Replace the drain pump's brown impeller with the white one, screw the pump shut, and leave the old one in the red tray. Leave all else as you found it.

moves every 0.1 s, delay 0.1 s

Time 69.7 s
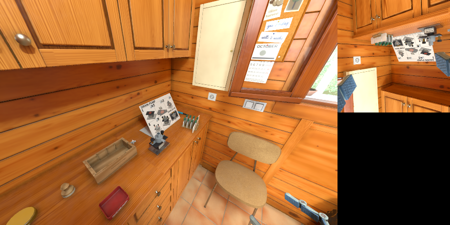C529 R583611296473529592408520467138e565512245

hold
B501499503
B505495512
B511490523
B516485535
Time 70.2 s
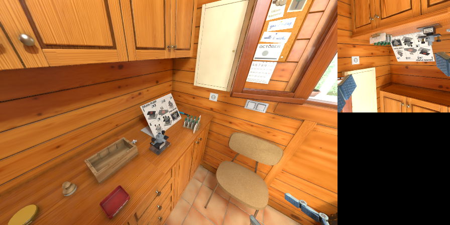C529 R583611296473529592408520467138e566512246

B521481546
B526478555
B529475562
B532472569
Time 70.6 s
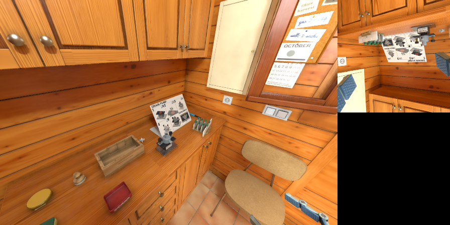C529 R583611296473529592408520467138e565512245

B535470574
B537470577
B537469579
B536469578
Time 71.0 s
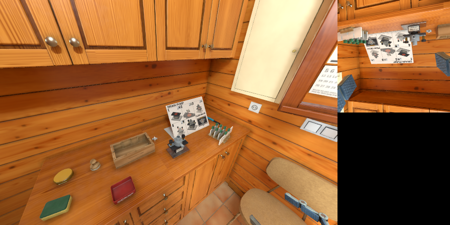C529 R583611296473529592408520466138e565512245

B536470576
B534472573
B531474566
B527477558
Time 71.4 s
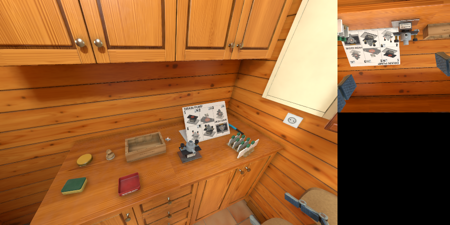C529 R583611296473529592408520466138e564512243

B523480549
B518484539
B513488529
B507493517
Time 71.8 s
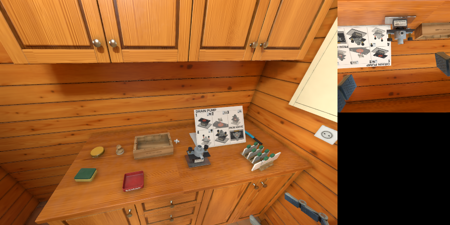C529 R583611296473529592408520466138e565512245

hold
hold
B500500500
R499500501
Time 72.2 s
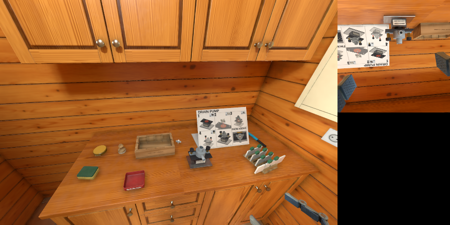C529 R583611296473529592408520467138e565512245

R498501502498498502500
R494503504496495504500
R490505506495492506500
R487507507492490507500
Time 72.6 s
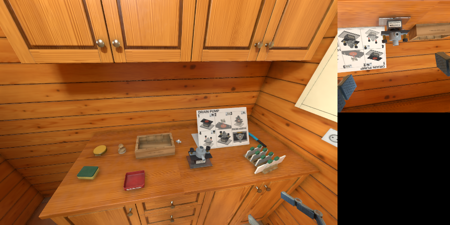C529 R580613298463532587410512458138e566512247

R484508508489488508500
R481509509486486509500
R481510509483485509500
R480512509480484508500
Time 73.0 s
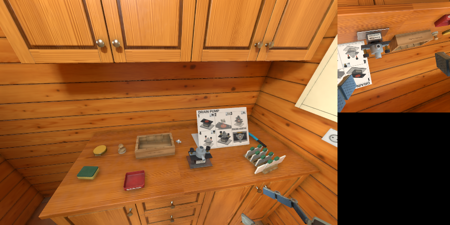C529 R573616301444543571419492441138e566512252

R480512509477483505500
R482513509475483502500e494498514
R484512510475485499500
R487511512474486495500
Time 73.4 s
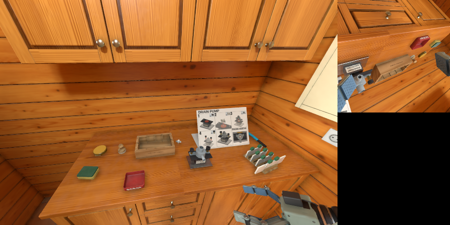C529 R564622305428562531438462431138e564511259

R488510516475487491500
R489508521477489487500
R489506525480491484500
R489503529484493482500e487498511
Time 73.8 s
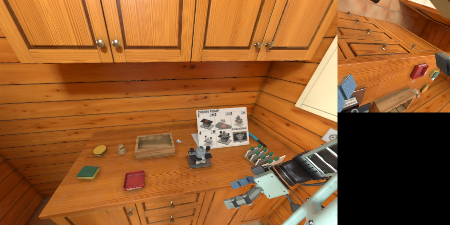C529 R559626315441580495440452436138e559511267

R487501534489495480500e487498509
R491501541495496477500e486498509
R497502549501495474500e487499510
R498499558508496474500e488500509
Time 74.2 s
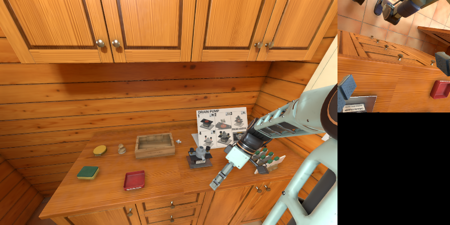C529 R556626334473596487431472433138e554510272

R491492563513497477500e488499507
R483487563516497481500e488499505
R476484558517497486500e489500504
R473482551516498491500e490500503
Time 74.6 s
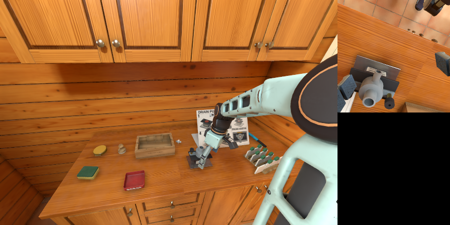C529 R547620360499600509431505427138e550510275

R472482543515498494500e492499502
R475485533512498496500
R480488523509498498500
R488492514506499500500
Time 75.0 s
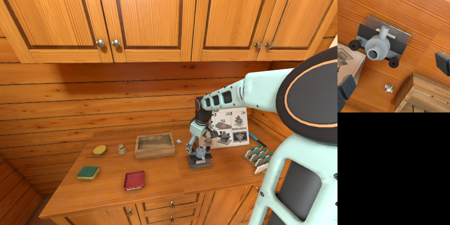C529 R538615372503597523434519427138e547510277

R495496506
R499499501501500500500
hold
hold
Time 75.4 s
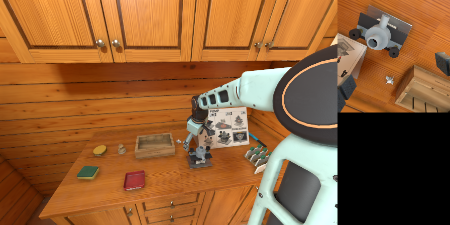C529 R536614374503597526434521428138e547510276

R502506506496498501460
R502513512491496501460
R503521516486495501460
R502525514484494501460
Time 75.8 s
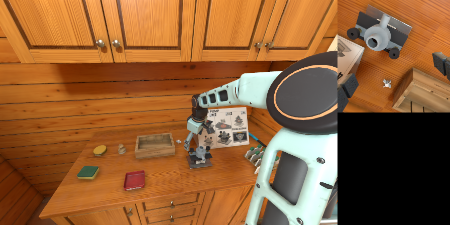C529 R537620379501599510438509422113e553515289

R501524508487495501460e519525540
R500520503492497501460
R501511500497498500460
R500504499500499500463
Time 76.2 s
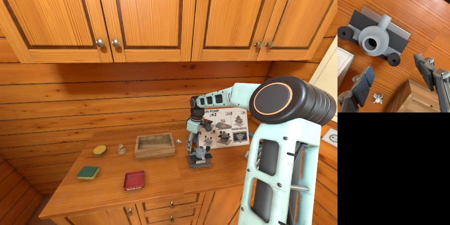C529 R537627380500600500442500418055e559524302

hold
hold
R500507501500500500493
R499514501
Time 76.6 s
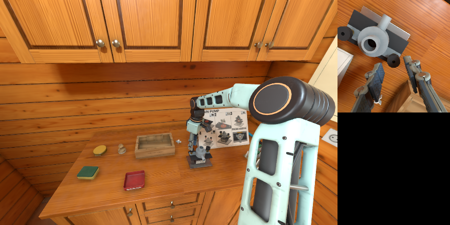C529 R537629380500600500442500418033e559524302

R499516500
R500513499
R500507500
hold
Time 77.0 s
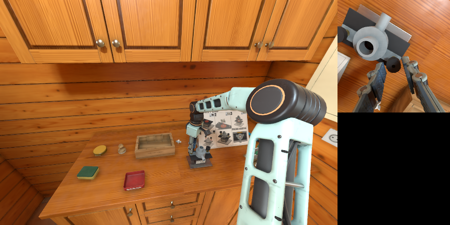C529 R537634380500600500442500418033e559525304

hold
R500500500500500500467
hold
hold
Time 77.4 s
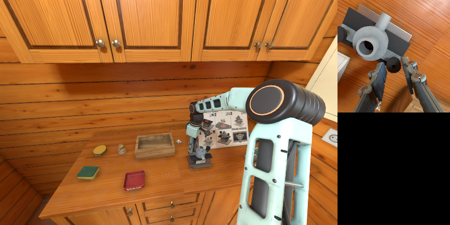C529 R537634380500600500442500418026e559525304

hold
R500500500500497500500
R500500500500478500500
R500500500500457500500e514506501
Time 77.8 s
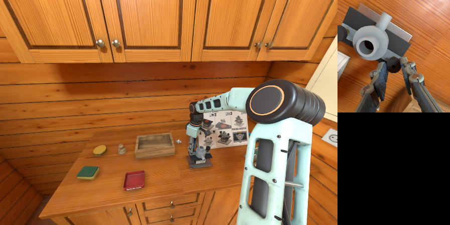C529 R537634380500600500462500408026e560525304

R500500500500447500500
R500500500500444500500e519508502
R500500500500446500500
R500500500500445500500e519510502
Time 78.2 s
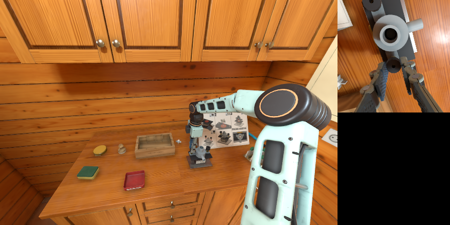C529 R537634380500600500532500405026e567529305

R500500500500445500500
R500500501500445500500
R500501501500446500500e519514504
R500501501500446500500
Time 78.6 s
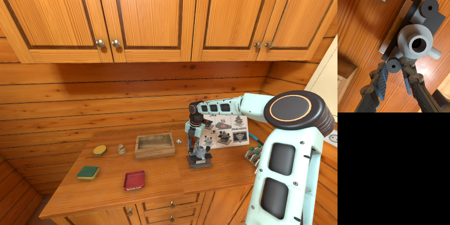C529 R537634380500600500591500459026e575534306

R500501501500445500500
R499501501500445500500e517517505
R499501501500445500500
R499501501500445500500e516519506
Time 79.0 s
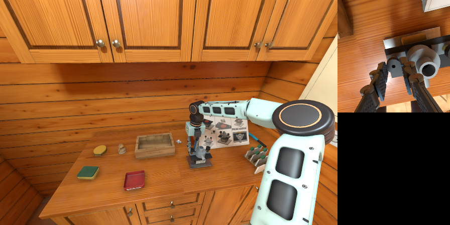C529 R537633380500600500588500548026e582540308

R499501501500445500500
R499501501500445500500
R498501501500445500500e513519506
R498501500500445500500
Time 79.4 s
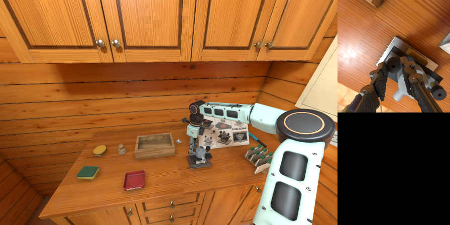C529 R537633380500600500525500597026e588548310

R498501500500444500500e511519505
R498501500500444500500
R498501500500445501500e509518505
R498501500500445501500
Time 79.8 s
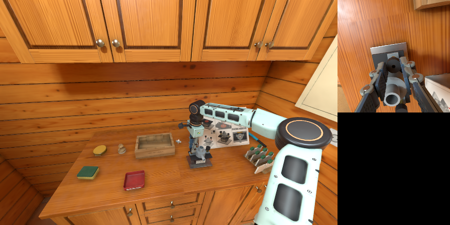C529 R537633380500600500446500584026e592555312

R498501500500445500500e508518505
R498501500500445500500
R498501499499446500500e506518505
R498501499499449500515
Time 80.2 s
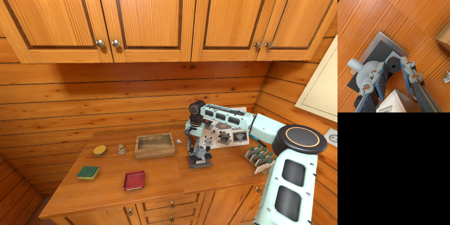C529 R537633380500600501404500528026e595562313

R498501499499467500507
R499501499500488500500
hold
R500500500
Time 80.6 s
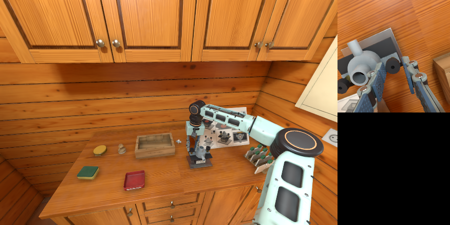C529 R537633380500600501400500499033e596564314

hold
hold
hold
R500500500500523500500e499496499
R500500500500545500500
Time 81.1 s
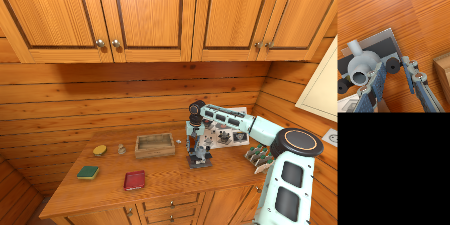C529 R537633380500600500401500513033e595564314

R500500500500554500500e495485496
R500500500500555500500
R500500500500555501500e494485496
R500500500500555501500
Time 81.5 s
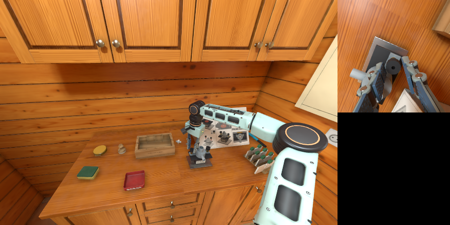C529 R537633380500600500441500581033e593557312

R500500500500555500500e492484496
R500500500500555500500
R500500500500555500500e490484496
R501499500500554500500
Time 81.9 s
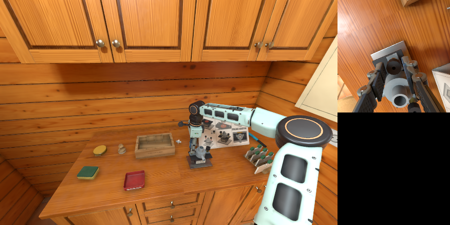C529 R537634380500600500529500596033e589550310

R500499500500555501500
R500500500500555501500e488484495
R500500500500554500500
R500500500500554500500e486485497
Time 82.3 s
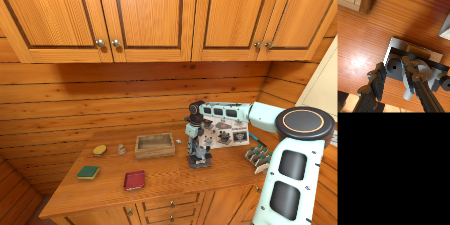C529 R537633380500600500590500544033e583542308

R500499500500555500500
R501500500500555500500e486486497
R500500500500555500500
R500500500500554501500
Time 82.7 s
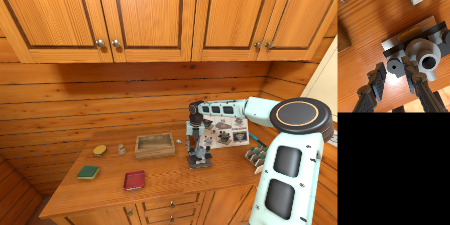C529 R537634380500600500593500464033e577536307

R500499500500555501500e483487496
R500499500500555500500
R500500500500555500500e483489497
R500500500500554500500
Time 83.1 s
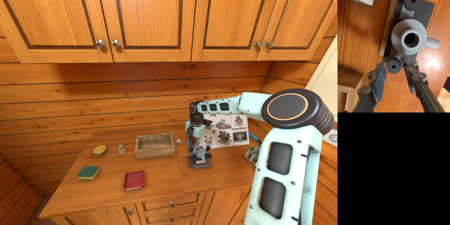C529 R537633380500600500547500412033e569530305

R501500500500555500500e484491498
R500499501500554500500
R500500500500554500500
R500500500500551500500e485493498
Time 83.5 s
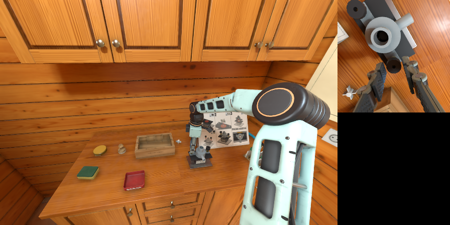C529 R537634380500600500458500409033e561526304

R500500500500532500500
hold
hold
R499500500500499500467
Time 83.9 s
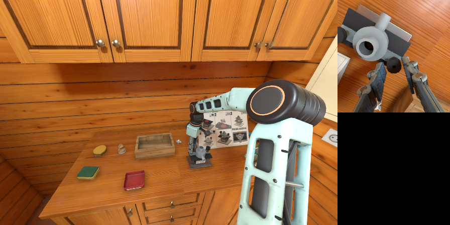C529 R537634380499600500442500419033e559525304

hold
R500500500
hold
hold
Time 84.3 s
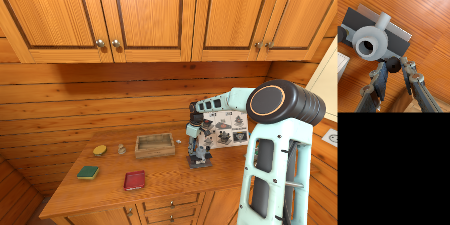C529 R537634380499600500442500418026e559525304

hold
R500500500500497500500
R500500500500478500500
R500500500500457500500e514506501
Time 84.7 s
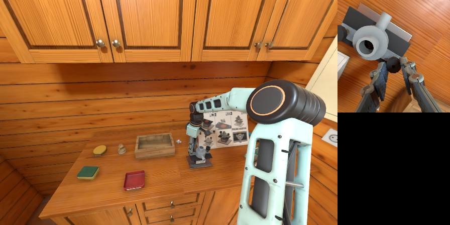C529 R537634380499600500462500407025e560526304

R501500500500447500500
R501500500501445500500e518508501
R501500500501445500500
R501500500500446500500e518510502
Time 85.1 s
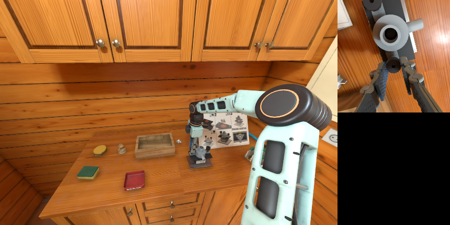C529 R537633380500600500542500409025e568529305

R501500501500445500500
R501500501500445500500e519512503
R500501501500445500500
R500501501500445500500e519515503
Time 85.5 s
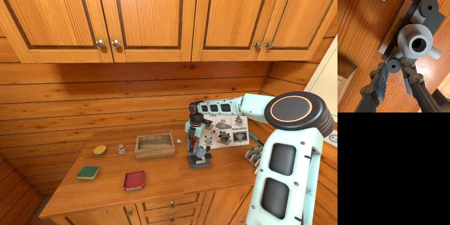C529 R537634380500600500595500469025e575534306

R500501501500446500500
R500501501500445500500
R500501501500445500500e517517505
R500501501500445500500
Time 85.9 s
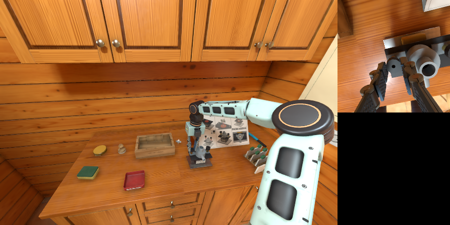C529 R537633380500600500592500539025e583541308

R499501501500445500500e515519505
R499501501500445500500
R499501501500446500500
R499501501500445500500e512518505
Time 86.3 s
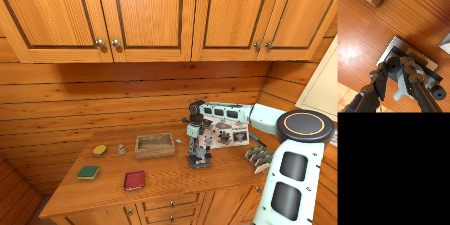C529 R537633380500600500535500594025e588548310

R499501501500444500500
R499501501500445501500e511519505
R499501500500445501500
R499501500500445500500e508518505
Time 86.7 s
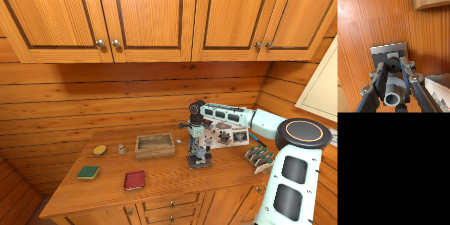C529 R537633380500600500446500584025e592555312

R499501500500445500500
R499501500500444500500e507518505
R499501500500446500500
R499501500500450500515e505516504
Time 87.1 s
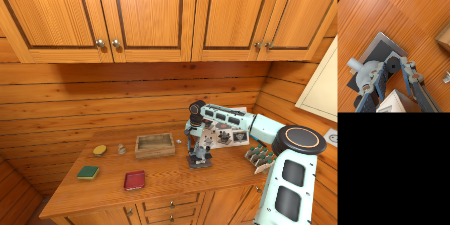C529 R537633380500600500404500528025e595563314

R500501500500467500507
hold
hold
hold
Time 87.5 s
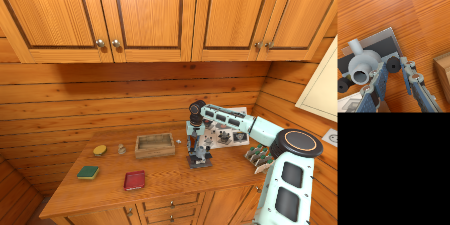C529 R537633380500600500400500499028e596565314

hold
hold
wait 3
R499500500500522500500
R499500500500545500500e496487497
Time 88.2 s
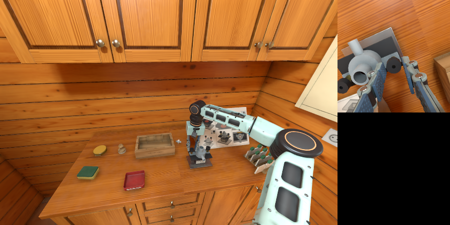C529 R537634380500600500401500512033e596564314

R500500499500554500500
R500500499500555501500e495485496
R500500499500555501500
R500500500500556500500e492485497
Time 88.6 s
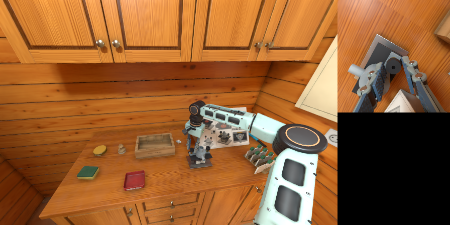C529 R537634380499600501440499580033e593557312

R500500500499555500500
R500500500500554501500
R500499500500555500500e491483495
R500499500500554500500
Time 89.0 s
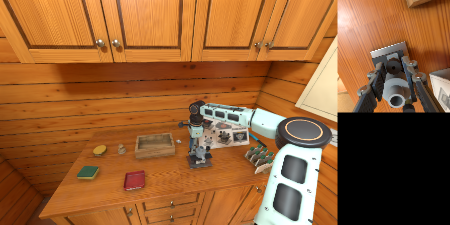C529 R537634380500600500508500600033e589550310

R500500501500555500500e488484496
R500500500500556500500
R500499500500555500500e487484496
R500499500500555500500
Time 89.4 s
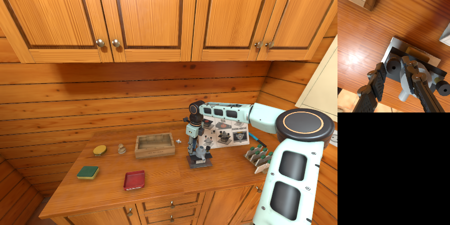C529 R537633380500600500585500553033e584542308

R500500500500555501500
R500500500500555501500e486485496
R500500500500554500500
R500500500500555500500e484486496
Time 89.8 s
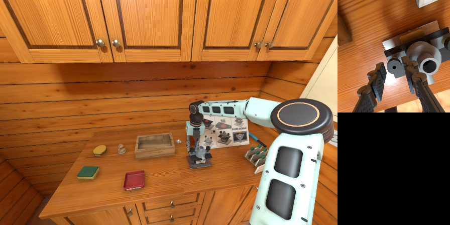C529 R537634380500600500597500474033e577536307

R499499500500554500500
R500499499500555500500e484488496
R500500500500555500500
R500500500500555500500
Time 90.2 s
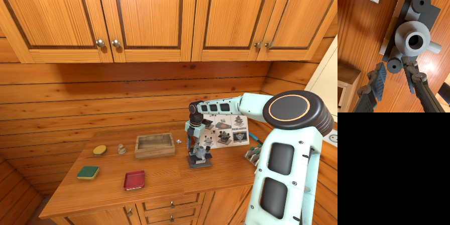C529 R537634380500600500547500412033e569530305

R500499501500555500500e483490497
R500499500500555500500
R501500500500554500500
R500500500501551500500e486493497
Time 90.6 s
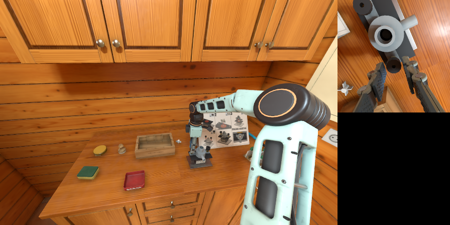C529 R537634380500600500477500403033e561526304

R499500500501532500500
R500500499500512500500
hold
R500500500500499500467
